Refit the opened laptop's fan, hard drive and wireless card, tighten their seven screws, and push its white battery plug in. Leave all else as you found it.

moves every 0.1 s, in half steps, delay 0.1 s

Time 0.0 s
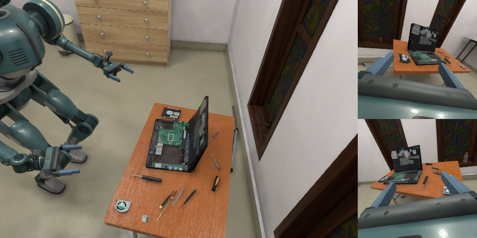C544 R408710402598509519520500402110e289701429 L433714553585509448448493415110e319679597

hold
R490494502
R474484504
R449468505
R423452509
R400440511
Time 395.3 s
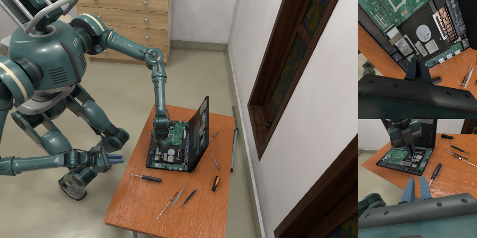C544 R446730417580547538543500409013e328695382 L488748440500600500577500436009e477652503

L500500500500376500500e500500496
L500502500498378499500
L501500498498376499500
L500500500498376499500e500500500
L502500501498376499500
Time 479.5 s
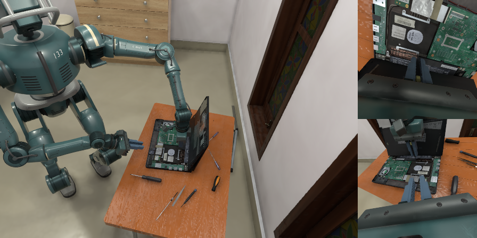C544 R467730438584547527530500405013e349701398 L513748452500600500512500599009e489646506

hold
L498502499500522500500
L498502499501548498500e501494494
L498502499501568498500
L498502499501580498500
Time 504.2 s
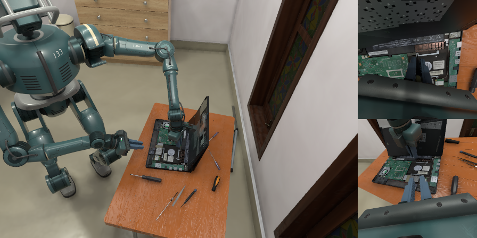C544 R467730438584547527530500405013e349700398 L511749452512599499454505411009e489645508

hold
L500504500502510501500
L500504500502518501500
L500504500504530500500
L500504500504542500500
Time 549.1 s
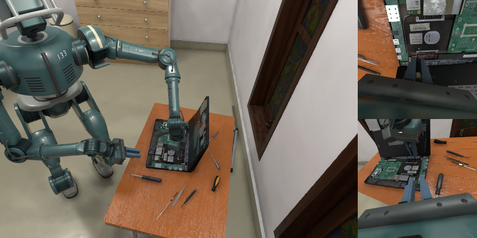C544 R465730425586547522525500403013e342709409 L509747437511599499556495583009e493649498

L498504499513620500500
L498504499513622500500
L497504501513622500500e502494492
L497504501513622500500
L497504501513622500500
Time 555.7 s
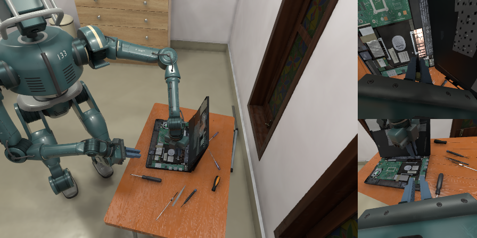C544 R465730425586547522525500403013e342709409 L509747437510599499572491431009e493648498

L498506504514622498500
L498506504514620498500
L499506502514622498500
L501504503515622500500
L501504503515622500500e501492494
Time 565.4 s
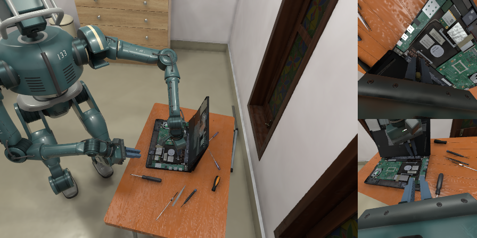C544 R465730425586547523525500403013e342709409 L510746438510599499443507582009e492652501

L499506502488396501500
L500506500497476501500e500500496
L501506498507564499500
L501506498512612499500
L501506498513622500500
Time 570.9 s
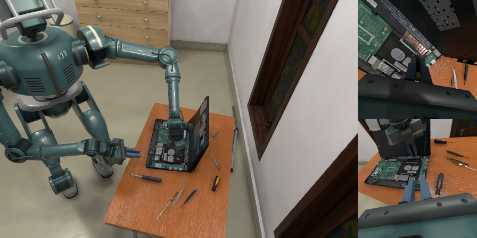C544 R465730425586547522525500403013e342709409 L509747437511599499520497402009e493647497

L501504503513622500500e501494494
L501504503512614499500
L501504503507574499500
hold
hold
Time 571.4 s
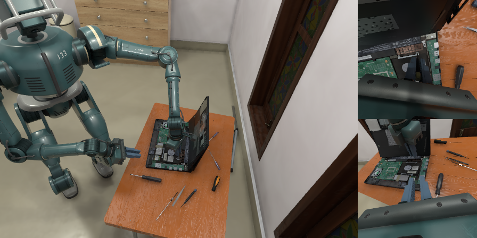C544 R465730425586547523525500403013e342709409 L509747438510599498447504415009e493646497

L500504500
L500504500502502501500
L500504500503508499500
L500504500503518499500
L499504502503530499500
L501504503504542500500
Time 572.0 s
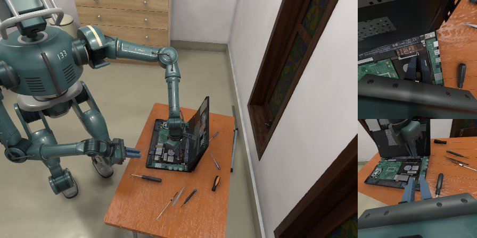C544 R465730425586547523525500403013e342709409 L509747437511599499440506420009e493646497

L502504501506554501500
L502504501506560501500e501494494
L500504500507562499500
L499504502507560499500
L499504502504538500500
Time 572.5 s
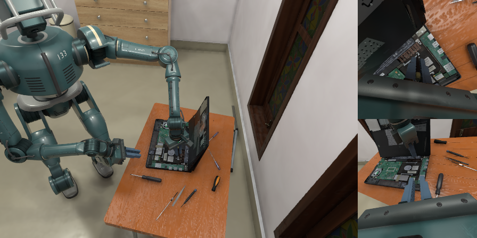C544 R465730425586547522525500403013e342709409 L509747437511599499410509458009e493645496

L499504502502516501500
hold
hold
L499502502
L499498502
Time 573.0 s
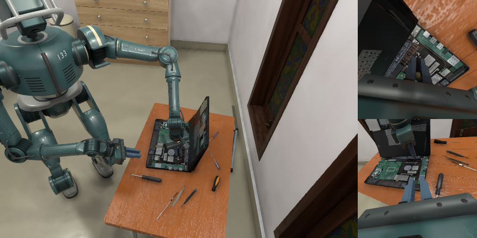C544 R465730425586547523525500403013e342709409 L509747438511599499405510470009e493645496

L499494502
L500490500
hold
hold
hold
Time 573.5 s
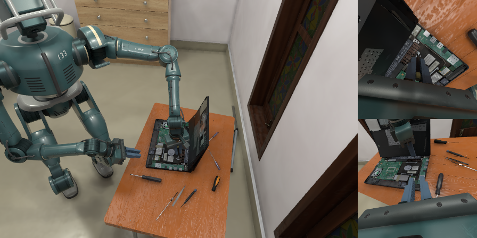C544 R465730425586547523525500403013e342709409 L509746438510599499405510470009e493644497

L498488499
L496474498498500499500
L491456485490500498500
R500498500499500502500 L486446467479500497500
R502484492500498504500 L477442435460502497500
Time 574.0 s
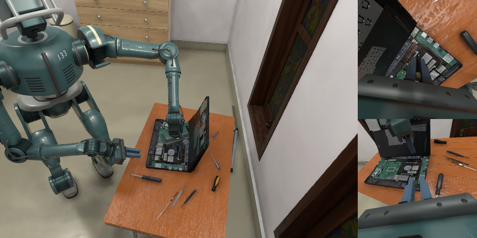C544 R465730425585547522525500403013e342709409 L507737434512599492405509469009e494641501

R503466479503494508500 L465444405437504498500e498492539
R501442463506490516500 L452442379419504500500
R498422451507488523500 L444440373412506506500
R494418451504488524500 L442444392420508512500
R488428455503492523500 L445452418433508516500
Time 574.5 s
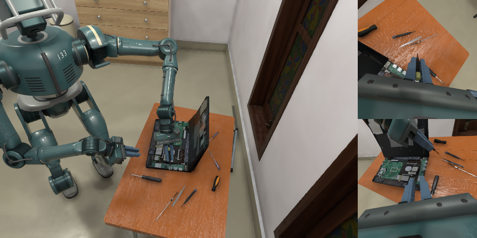C544 R465715416575558531532508406013e350702396 L495722407508574433404486474009e493644509

R485434460503494523500 L448454432442508517500
R481434460502496525500 L447452438443510518500
R476434461500498524500 L444448444443512523500
R473432459497500525500 L444446450442514526500
R467428456498502528500 L440438453438516529500e460598497
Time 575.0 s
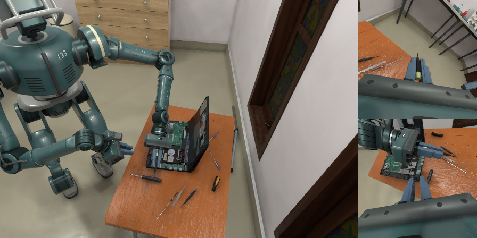C544 R459697406560573533532516407013e357690384 L481709391490530405408460497009e487664513

R455410449498506532500 L429424452427522539500e451604478
R442396445497510536500 L418412458418528550500e447600452
R434388448494512537500e519400438 L415410474416534554500e447588428
R431390453495514535500e503380427 L416416490415540556500e445578409
R437408465495516531500e485378432 L420428507416546554500e439566393
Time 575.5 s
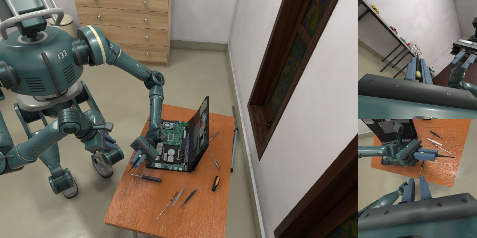C544 R444671392538589526518520404013e362667368 L461688383469454417439443555009e474688499

R448432474495516524500e479398449 L420444521420550549500e430554384
R468468488499510517500e484436473 L422460530427550544500e425538386
R486498496500506509500e491470487 L429478536440548534500
R499514502500502504500e494490495 L446490530456538524500
R503514503e495498498 L466496522472524513500
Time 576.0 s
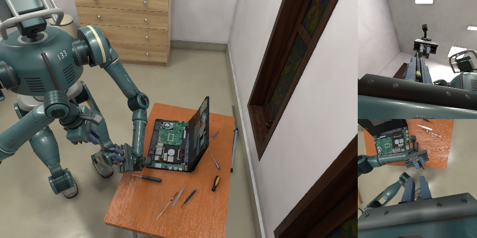C544 R436664389527594521506520402013e359652361 L443679390472408472487475596009e456697473

Re496498498 L482500511486512507500
hold
R500500500
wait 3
R500502500
hold
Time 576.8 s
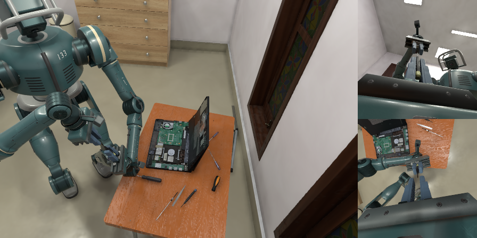C544 R436665389527594521507520402013e358651361 L440679391473406479493480598009e454697470

hold
hold
R502504501
R504510502e495492496
R505516502e494492495
R505518502e493498497
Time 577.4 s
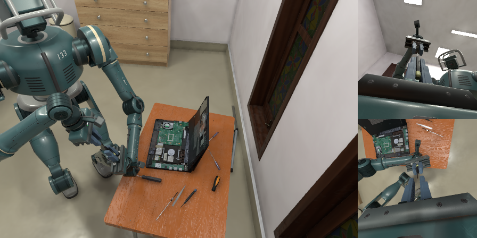C544 R437666390527594521507520402013e357651360 L440679391473406479493480598009e454698470

R507522503e498502499
R507522503
R505518502
R503512503
R502506501
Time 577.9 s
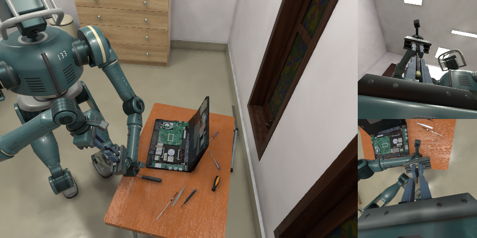C544 R438671390527594521507520402013e357652360 L440679391473406479493480598009e454698470

hold
R500500500500500500486
hold
hold
hold
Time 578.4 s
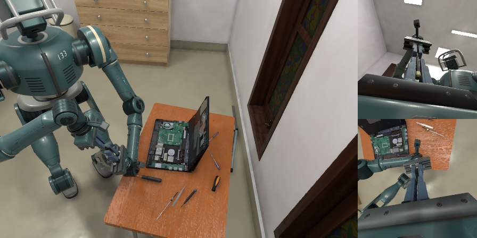C544 R439672390527594521507520402002e357652360 L440679391473406479493480598009e454698470

hold
hold
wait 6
L500498500498500499510
L500498500498500499507
hold
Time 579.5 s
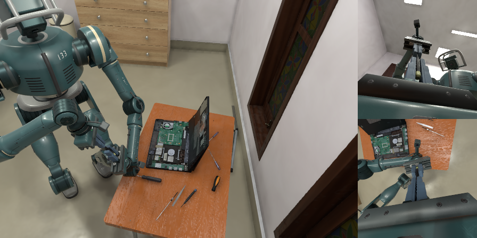C544 R439672390527594521507520402001e357652360 L440679391473406480493481598014e454698470

hold
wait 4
L500496500
L499490497
L497484497
L495480496
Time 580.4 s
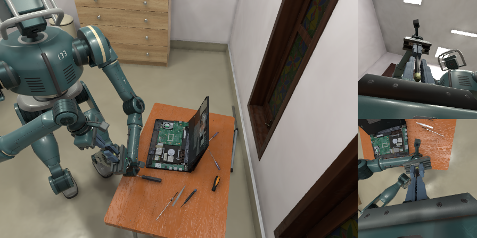C544 R439672390527594521507520402001e357652360 L440678391473406480493481598016e455697470

L497482497
L497488497
L498492499
hold
hold
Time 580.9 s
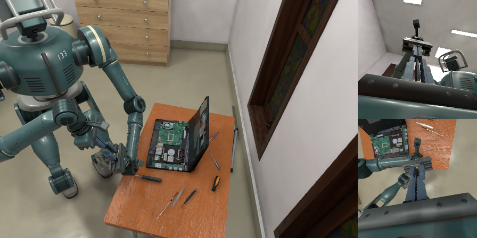C544 R439672390527594521507520402001e357652360 L439674390473406480493481598016e455697471

hold
L500502500502500501484
hold
L500500500500500500500
hold
hold
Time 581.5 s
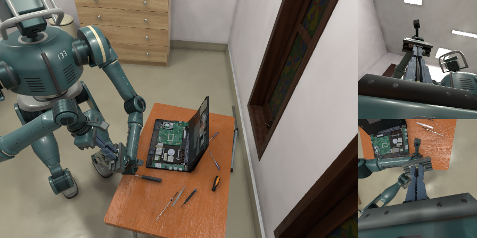C544 R439672391527594521507520402001e357652360 L439674390473406479493480598009e455697471

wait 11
R500500500500500500513
hold
hold
hold
hold
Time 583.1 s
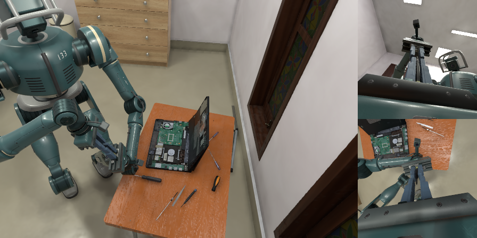C544 R439672390527594521507520402014e357652360 L439674390473406480493481598009e455697471

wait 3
R498494499
R495484496
R491468491
R487454490
R486452492
R488462492
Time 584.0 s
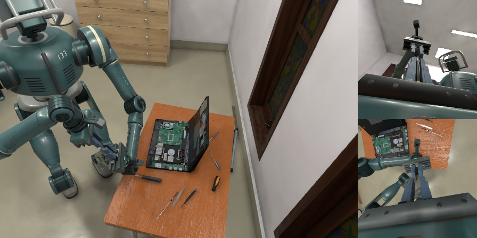C544 R436665389527594521507520402014e357647359 L439674390473406480493481598009e455697471

R494476495e492480494
R497488497
hold
hold
R496514489501502498500 L509496515499500502500
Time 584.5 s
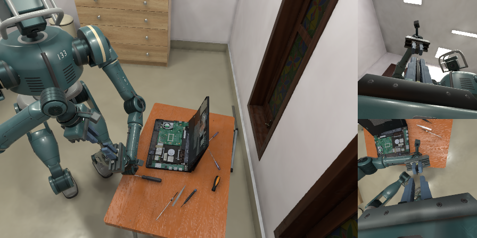C544 R435660388527594521507520402014e356644358 L439674390473406479493481598009e455697471

R491530476 L522494534499500506500
R483554455501504498500 L540490562500500509500
R476574438499508497500 L552484588498500508500
R466592425499510497500 L560478609498500505500e550486607
R460600420498508499500 L560474618497500501500e554472613
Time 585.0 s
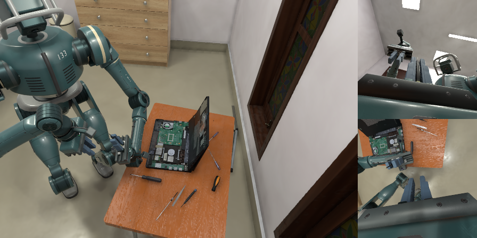C544 R431673377530593520503520402014e344653356 L448672405478405480494481598009e463697489

R456604418495508502500 L555474615500500496500e549462608
R453604419494508504500 L546474602499500493500e539458597
R450604422493506506500 L533480577499500493500e527462570
R445606424492504507500 L521488549501502494500
R440604429491504509500 L511494525
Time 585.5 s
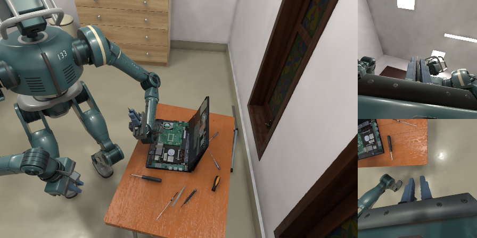C544 R419700357528595514496516401014e328663356 L460665430474406479493480598009e473687511

R436604429490504513500
R434604432491502516500
R431604433491500516500
R425602437490498517500
R425600439492498518500
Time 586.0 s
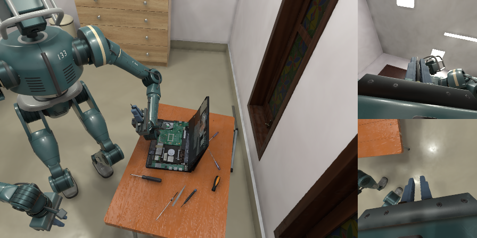C544 R402727338517598506494507400014e320668359 L461665432473406479493480598009e473687512

R426592446493496519500
R433580454493496519500
R450560466493496515500
R468540479496498509500
R483518490
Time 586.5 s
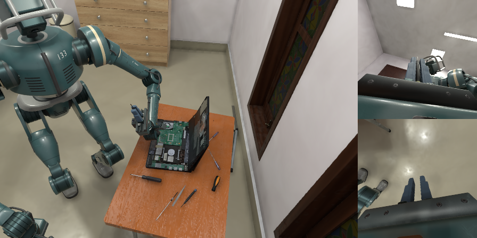C544 R385748327501600501496501400014e320672360 L461665432473406479493480598009e473687512

hold
R500500500
hold
B500500501
B500500508
